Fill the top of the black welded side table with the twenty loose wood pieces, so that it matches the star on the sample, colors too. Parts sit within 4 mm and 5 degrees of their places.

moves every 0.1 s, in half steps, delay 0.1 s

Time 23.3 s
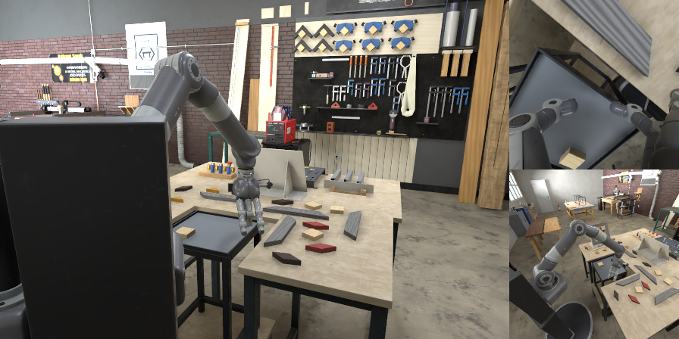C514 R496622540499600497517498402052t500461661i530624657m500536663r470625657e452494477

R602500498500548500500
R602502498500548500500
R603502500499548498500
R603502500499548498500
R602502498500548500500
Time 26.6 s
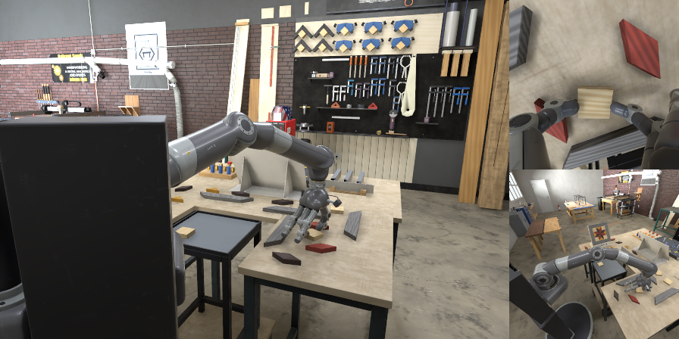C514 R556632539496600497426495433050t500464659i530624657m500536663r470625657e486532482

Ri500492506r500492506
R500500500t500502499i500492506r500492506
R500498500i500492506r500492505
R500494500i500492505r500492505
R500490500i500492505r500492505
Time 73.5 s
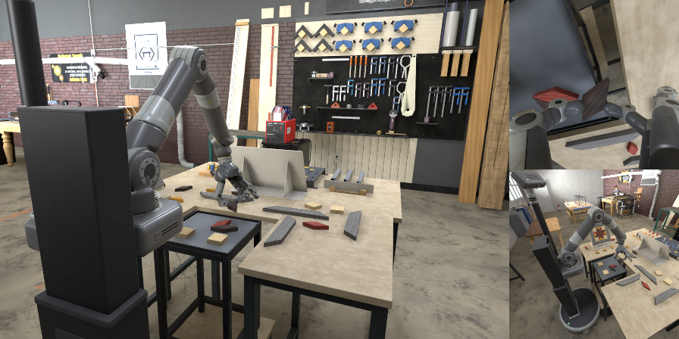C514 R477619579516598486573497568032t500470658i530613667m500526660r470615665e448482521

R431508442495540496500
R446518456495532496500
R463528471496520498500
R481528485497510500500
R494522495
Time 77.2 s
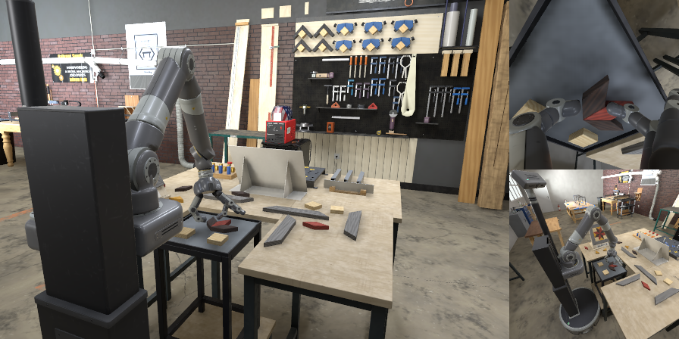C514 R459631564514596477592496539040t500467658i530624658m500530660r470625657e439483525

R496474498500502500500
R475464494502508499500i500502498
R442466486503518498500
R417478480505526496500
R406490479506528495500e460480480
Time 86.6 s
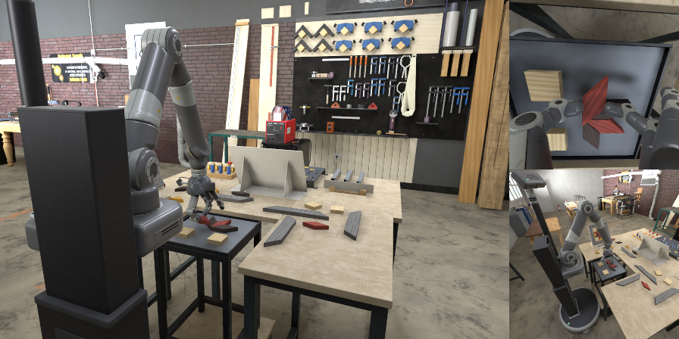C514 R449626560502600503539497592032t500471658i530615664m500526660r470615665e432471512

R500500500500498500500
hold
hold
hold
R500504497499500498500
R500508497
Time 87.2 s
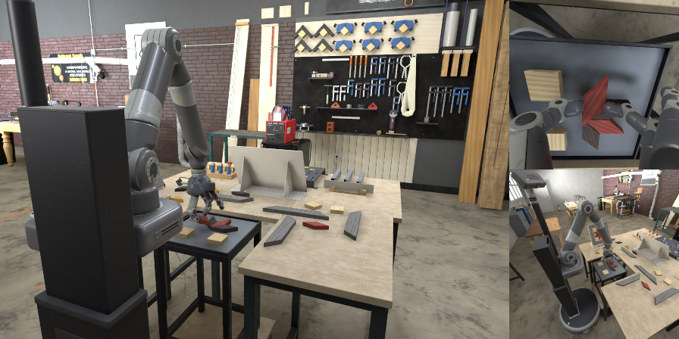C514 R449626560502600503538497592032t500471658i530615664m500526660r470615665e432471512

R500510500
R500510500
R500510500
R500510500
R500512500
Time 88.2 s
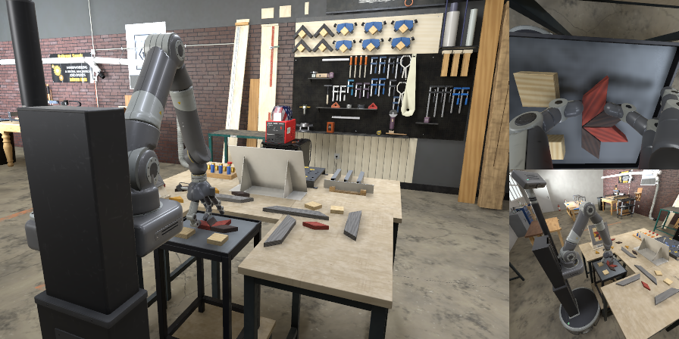C514 R449631560503600502538497592032t500471658i530615664m500526660r470615665e432474516

hold
Rt500501500m500499499
Rt500500499m500499500
Rt500498500m500502500
Rt500497500m500503500
Rt500497500i500502499m500504500r500502499
Ri500505496r500505496
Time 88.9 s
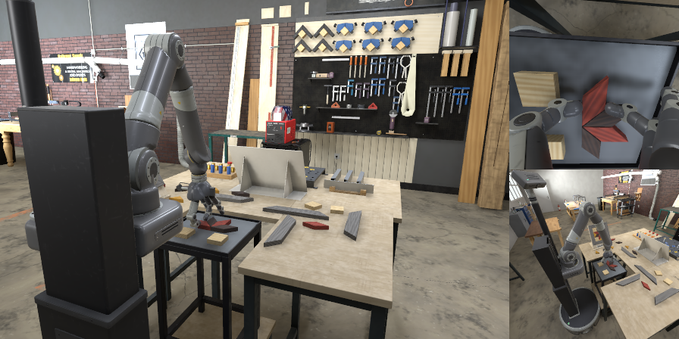C514 R449631560503600502538497592036t500469658i530616664m500528660r470615665e433474516

Ri500506495r500506495
Ri500505496r500505496
Rr500503497
Ri500505496r500505496
Ri500503497r500504496
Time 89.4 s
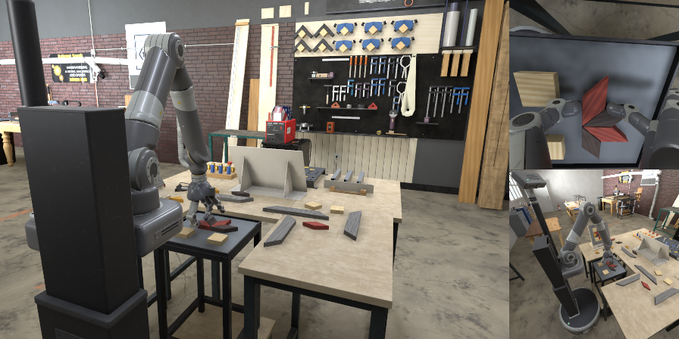C514 R449631560503600502538497592040t500468657i530622659m500530660r470621661e433474516

hold
Ri500502498
R500490500t500499501m500501500
R503474500500502500500i500504496
R523464500500516500500t500499500
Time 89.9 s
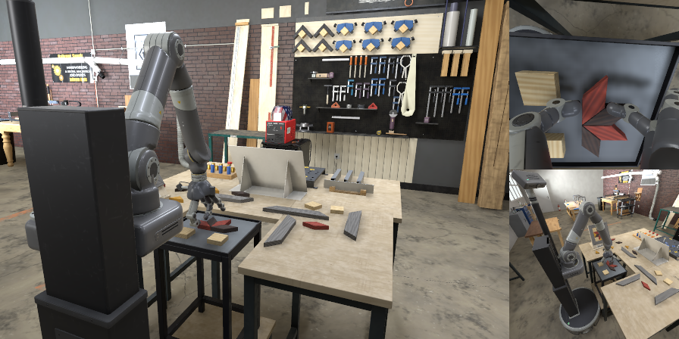C514 R449630560503600502538497592041t500467658i530622659m500531660r470625657e432474515

R554466499501538502500
R577476499500552503500
R586490500498558501500
R587498502498560501500i500503497
R586500500498560501500
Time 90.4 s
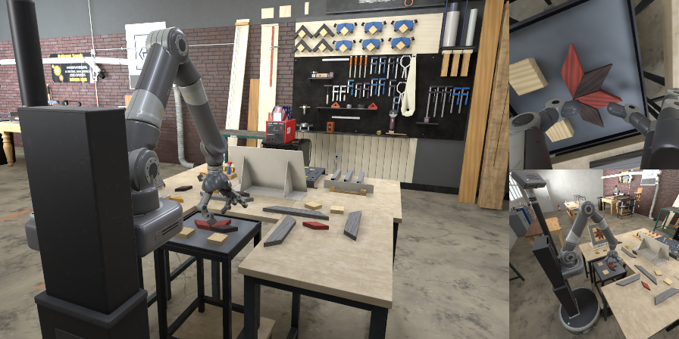C514 R467623560502600501574498568042t500466658i530622659m500531660r470625657e436472512

R587500499500558500500i500504496
R587500499500558500500
R587500499499560498500i500503497
R587502502499560498500
R586502500499558498500
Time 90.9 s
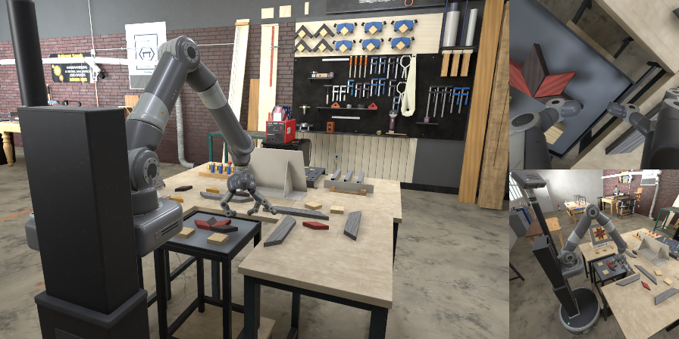C514 R492623560501600498599499515042t500466658i530621660m500531660r470625657e443478517

R587500499499558498500
R587500499500560497500i500503497
R587500499500560497500
R586500500500558497500
R587502502499558498500i500503497
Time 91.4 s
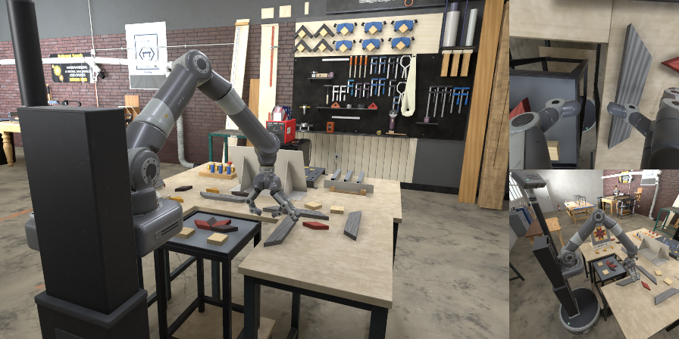C514 R516623560501600497591498458042t500466658i530619662m500531660r470625657e451487525

R588502500499560498500
R587500499499558496500i500503497
R586500500499558496500i500503497
R586500500499560496500i500503497
R586502500499556496500
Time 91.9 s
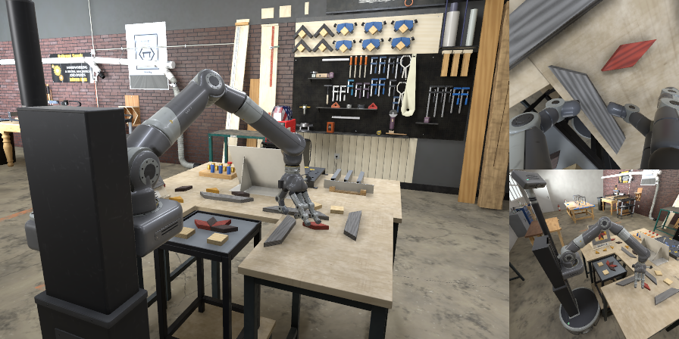C514 R540624560500600495552495415042t500466658i530617664m500531660r470625657e461502532

R582502498499554496500
R570500499500548497500
R556500500500538497500i500506495
R542500498500528497500
R529500498500518497500
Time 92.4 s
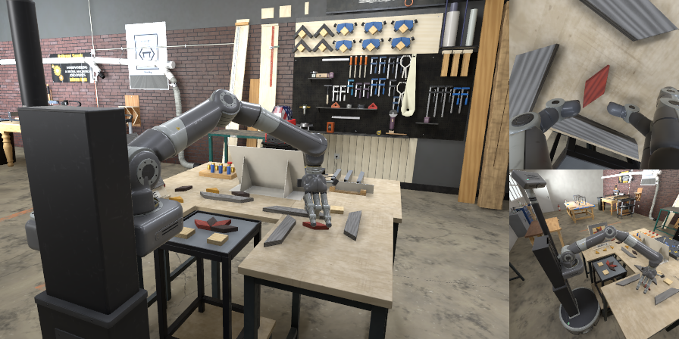C514 R560624560500600493508493401042t500466658i530617664m500531660r470625657e473517533

R516500501500510497500i500505496
Ri500505496
Ri500505496
R500500500500500500500i500504496
hold
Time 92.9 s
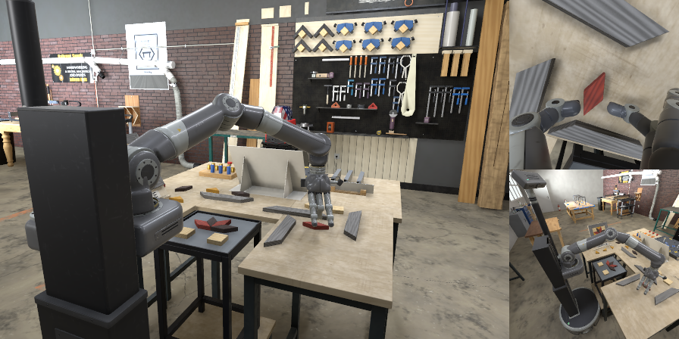C514 R563624560500600493501493400042t500466658i530623659m500531660r470625657e475521533

R502500499i500503497
hold
hold
Ri500504496
R500506500i500504496
R499516498
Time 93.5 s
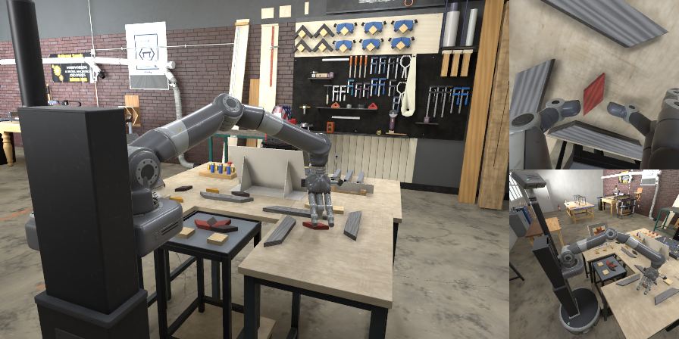C514 R563624560500600493501493400042t500466658i530622659m500531660r470625657e476521533

R499526498i500503497
R500532500500498500500
R500530500
R500522500
R500512500
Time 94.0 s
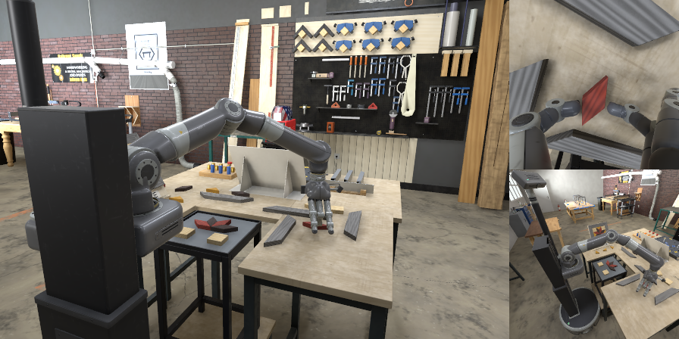C514 R563631559500600493502493400042t500466658i530621660m500531660r470625657e477524534

Ri500503497
hold
hold
R497500500t500506500i500504496m500495499
R496500501
R498500501500502500500m500495500
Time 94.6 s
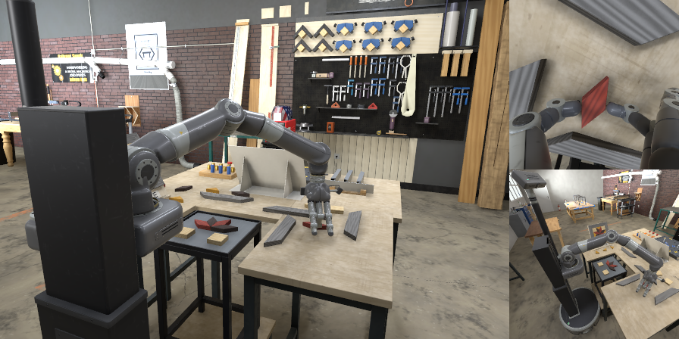C514 R563633559500600493502493400037t500469658i530620661m500529660r470625657e477525534

Rt500503500m500499500
R500498500t500499500i500504497m500498499r500498502
Ri500501499m500497498r500495505
R499498498t500500499i500499501m500496499r500493506
R499494498i500497503r500492506
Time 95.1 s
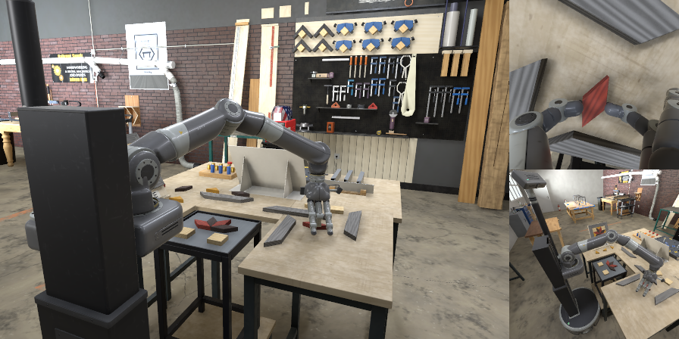C514 R563632560500600493501493400033t500470658i530621660m500527659r470622659e477525534

R500490500t500502499i500496504m500498500r500496503
R500486500i500497502r500495504
R500476500m500498499r500495504
R500466500m500497499r500495503
R500460500i500503498r500498501
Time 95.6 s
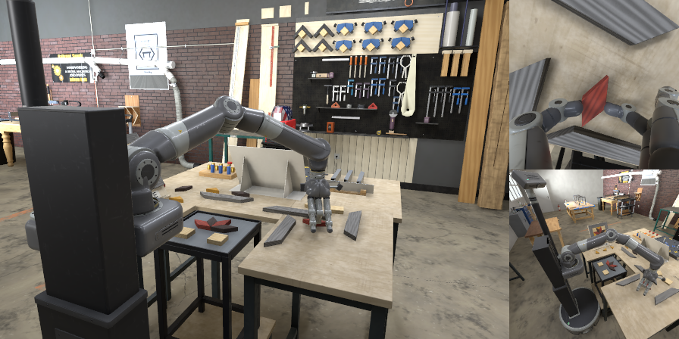C514 R563628560500600493501493400033t500470658i530613667m500526660r470613667e476523534

R500460500r500499501
R500466500
R500476500
Rr500500499
Rr500502498
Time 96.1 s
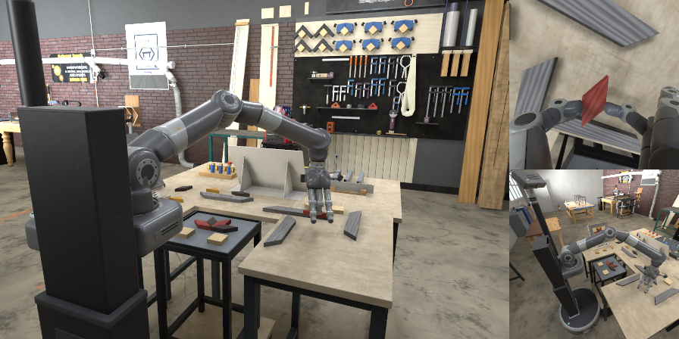C514 R562619560500600493501493400033t500470658i530616665m500526660r470611668e475518533

Rr500500499
hold
R496498498
R482498496500502500500t500502500
R462498494502504499500i500501499m500498499r500501500
R437500490502508499500i500502498r500502499
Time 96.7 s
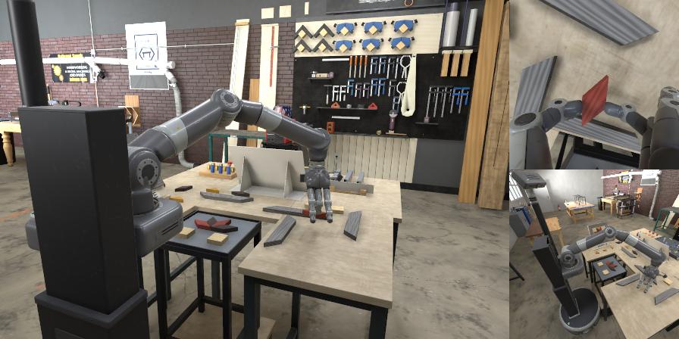C514 R561619559500600493501493400033t500470658i530616665m500526660r470611667e473516533

R417500483500510500500r500502499
R405500482500512500500r500502499
R403498481499512498500i500505496
R403498481497512500500r500501499
R403500481498512501500
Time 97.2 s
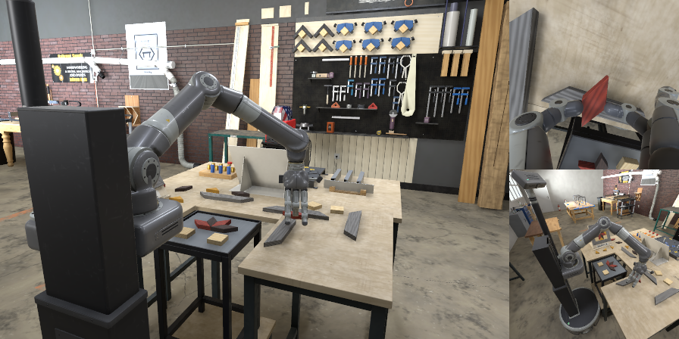C514 R538619555501600495491495401033t500471658i530614666m500526660r470614666e455502535

R403500481498512501500r500501499
R403500481498512501500
R403500481498510501500
R403500481498512501500
R403500481498512501500
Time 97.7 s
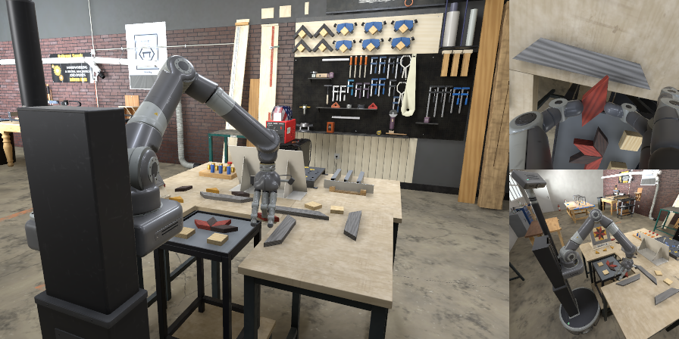C514 R511619549500600495480495402033t500471658i530616664m500526660r470614665e435490533

R404500483500512500500
R403500481500512500500
R404500480498512501500
R408504482500510503500
R416510486500510503500
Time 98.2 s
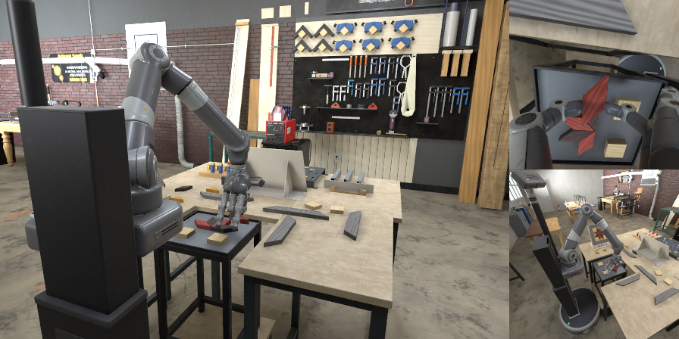C514 R483619544500600495468495405032t500471658i530616664m500526660r470614665e416481525

R435518487498508501500
R456526491500504500500
R479528496500502500500
R494522499
R500510500
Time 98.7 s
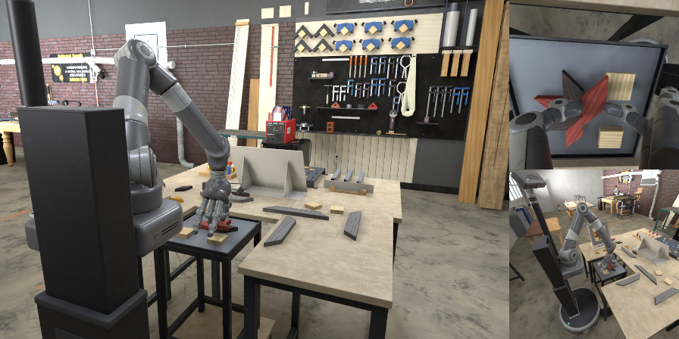C514 R468625541500600495462496408033t500471658i530616664m500526660r470615665e407481523

R500502500
hold
hold
hold
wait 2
R502502499498500501500
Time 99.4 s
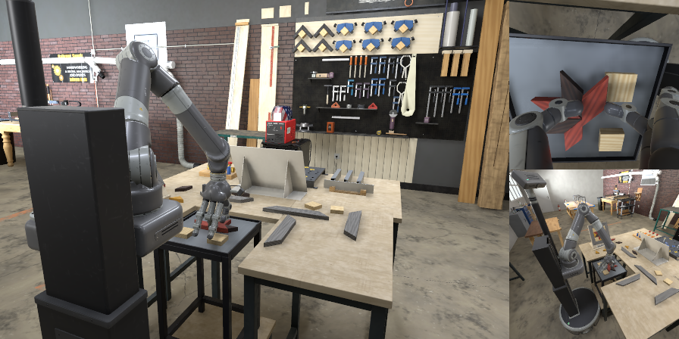C514 R468626541500600495462495408033t500471658i530616664m500526660r470615665e408481524

R502506499
R502508499
R500510500
R500510500
R500510500
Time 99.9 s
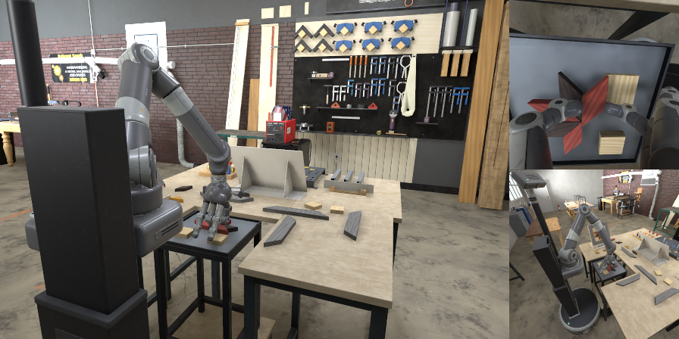C514 R468628541499600494462494408033t500471658i530616664m500526660r470615665e409483526

R500510500
R500510500
hold
hold
hold
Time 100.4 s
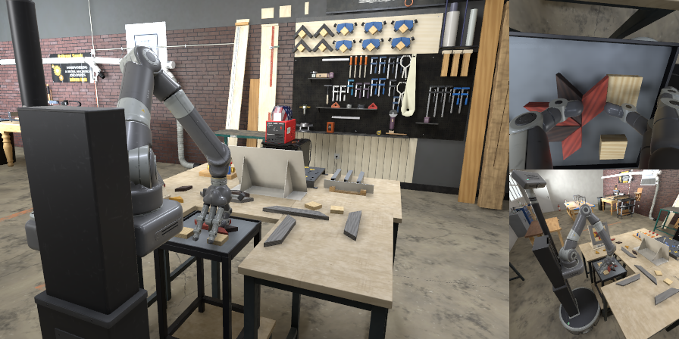C514 R468630541499600494462494408033t500471658i530616664m500526660r470615665e410484528

Rt500501500
Ri500501499m500499500
Rt500499500i500501500m500501500
Rt500498500i500501500m500503500
Rt500496500m500504500
Ri500504496r500505496
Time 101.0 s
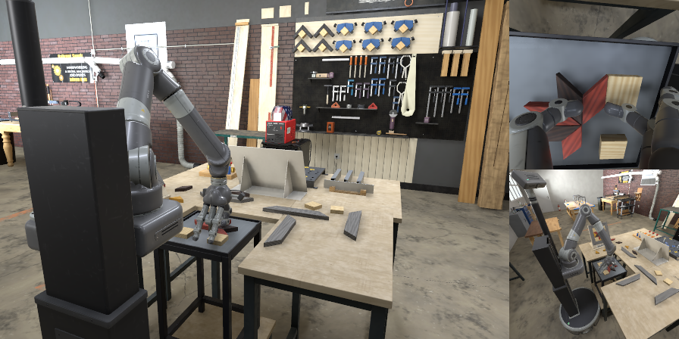C514 R468630541499600494462494408034t500470658i530616665m500527660r470615665e410484527

Ri500506495r500507494
Rt500499500i500505496r500508494
Ri500505496r500506496
Ri500505496
Rr500501499
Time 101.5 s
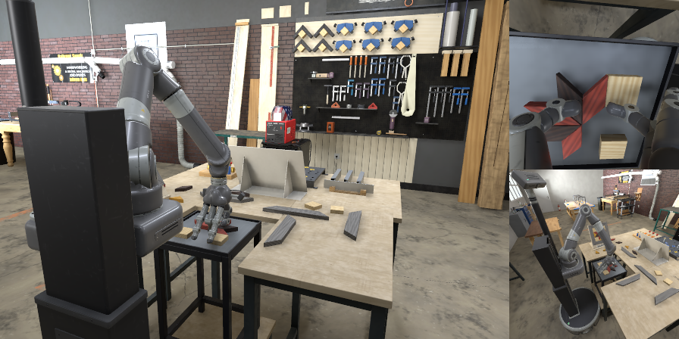C514 R468630541499600494462494408040t500467658i530621661m500530660r470624658e410484527

Ri500503497
Ri500503497
R500498500t500499500m500501500r500503497
R497484502500496500500i500504496
R490468507501492502500m500501500
R469466529501476502500
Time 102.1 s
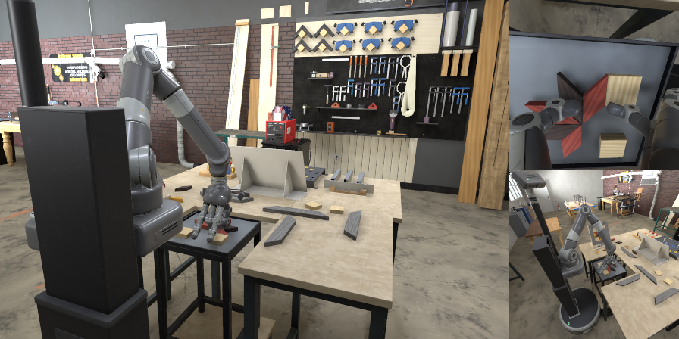C514 R468629541499600494463494407041t500466658i530622660m500531660r470623659e409483526

R447474553501456502500i500505496
R434488568501444502500
R429498572502442503500i500503498
R429500572502442503500
R429500569502442503500
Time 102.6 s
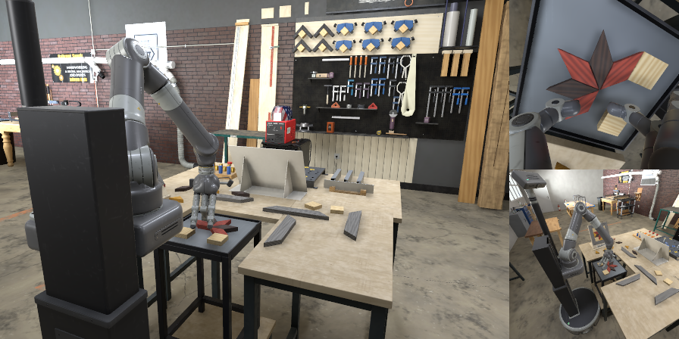C514 R453623556499600496504496400042t500466658i530626656m500531660r470623659e402479520

R429502569502442503500
R431502571502442503500
R431500571502442503500
R429500569505442504500
R429502569505442504500
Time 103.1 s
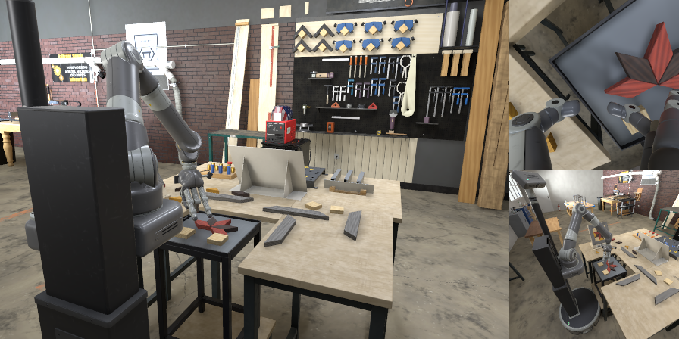C514 R433624575499600496558498418042t500466658i530624658m500531660r470623659e397482522

R431502571504442502500
R429502572504444502500
R429502569502444503500
R433500567504446502500
R439500562504450502500
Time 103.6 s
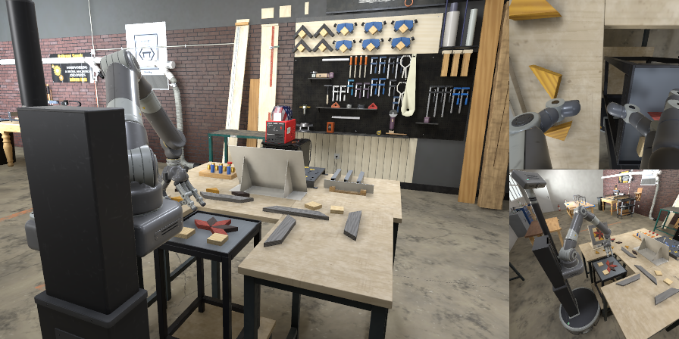C514 R413624595499600498593501463042t500466658i530624658m500531660r470623659e394488527

R446500551503456500500
R459500539503466500500
R472500526501478502500
R483500518501486502500
R493500510
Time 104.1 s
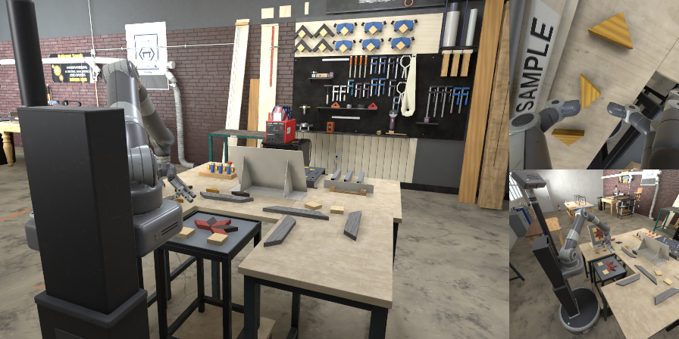C514 R400624608499600499600501500042t500466658i530624658m500531660r470623659e392494531

R498500501
hold
hold
hold
R500512497
